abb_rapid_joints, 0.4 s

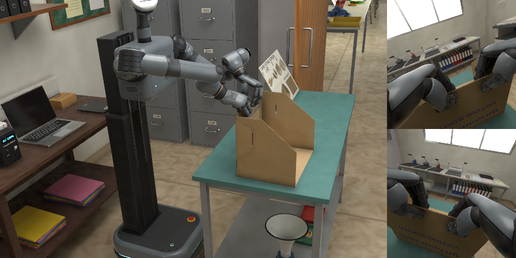R joints 99 76 -101 117 -122 34 -81, 546 -70 262, 11 47 -88, 99 -8 8, 0, tips 17 37 124, 24 53 126, 6 54 125, -13 55 121. L joints 33 32 -21 115 -147 80 -131, 554 13 268, 12 -36 -93, -99 2 -14, 0, tips 18 -33 122, 23 -46 123, 6 -46 123, -13 -48 121. Torso joints 687. Base. Camera 1085 -1610 937, -41 81 -41, 90 43 -7
T_ROB_R: MoveAbsJ [99.2,76.0,-101.1,117.5,-121.6,33.7,-81.4], vmax, fine, tool0;
T_ROB_R: g_MoveTo 0.3;
T_ROB_R: Set_thumb [17.0,36.8,123.8];
T_ROB_R: Set_index [24.0,53.3,125.5];
T_ROB_R: Set_middle [5.6,53.9,125.2];
T_ROB_R: Set_ring [-13.2,54.6,120.8];
T_ROB_L: MoveAbsJ [33.3,32.4,-20.7,114.6,-147.1,79.8,-131.1], vmax, fine, tool0;
T_ROB_L: g_MoveTo 0.0;
T_ROB_L: Set_thumb [17.8,-33.2,121.7];
T_ROB_L: Set_index [23.4,-46.3,123.3];
T_ROB_L: Set_middle [5.6,-46.1,123.4];
T_ROB_L: Set_ring [-12.6,-47.9,121.4];
Set_torso [686.8];
Set_base [0.0,0.0,0.0];

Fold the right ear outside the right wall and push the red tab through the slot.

T_ROB_R: MoveAbsJ [97.7,74.7,-101.0,116.4,-123.3,33.3,-80.3], vmax, fine, tool0;
T_ROB_R: g_MoveTo 0.0;
T_ROB_R: Set_thumb [22.0,72.5,104.5];
T_ROB_R: Set_index [22.0,30.9,113.3];
T_ROB_R: Set_middle [5.6,40.7,117.9];
T_ROB_R: Set_ring [-13.2,47.8,119.0];
T_ROB_L: MoveAbsJ [32.7,32.3,-21.5,113.4,-147.6,78.8,-131.6], vmax, fine, tool0;
T_ROB_L: Set_thumb [21.2,-63.2,108.1];
T_ROB_L: Set_index [21.6,-27.8,112.9];
T_ROB_L: Set_middle [5.6,-37.4,118.5];
T_ROB_L: Set_ring [-12.9,-48.2,121.4];
